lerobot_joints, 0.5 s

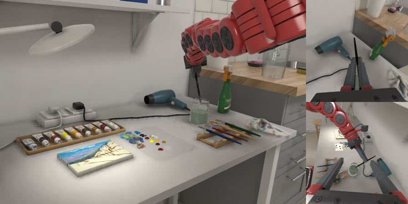R joints 79 22 -29 10 38 -36 97, 650 -269 319, 35 75 -56, 93 -33 13, 80. L joints 19 21 -26 5 7 -15 161, 752 -200 194, 48 -64 -60, -66 -71 24, 6. Torso joints 706. Camera 2 665 388, 73 -62 -27, -64 -77 5
{"right_j1.pos": 79.5, "right_j2.pos": 22.2, "right_j3.pos": -29.4, "right_j4.pos": 9.6, "right_j5.pos": 38.3, "right_j6.pos": -36.4, "right_j7.pos": 97.1, "right_grip.pos": 100, "left_j1.pos": 19.3, "left_j2.pos": 20.6, "left_j3.pos": -26.0, "left_j4.pos": 5.2, "left_j5.pos": 7.0, "left_j6.pos": -15.1, "left_j7.pos": 160.6, "left_grip.pos": 8, "t1.pos": 705.9}

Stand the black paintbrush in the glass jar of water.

{"right_j1.pos": 79.5, "right_j2.pos": 22.2, "right_j3.pos": -29.3, "right_j4.pos": 9.6, "right_j5.pos": 38.3, "right_j6.pos": -36.4, "right_j7.pos": 97.1, "right_grip.pos": 100, "left_j1.pos": 18.3, "left_j2.pos": 18.1, "left_j3.pos": -24.0, "left_j4.pos": 4.4, "left_j5.pos": 9.0, "left_j6.pos": -12.5, "left_j7.pos": 152.2, "left_grip.pos": 0, "t1.pos": 705.9}
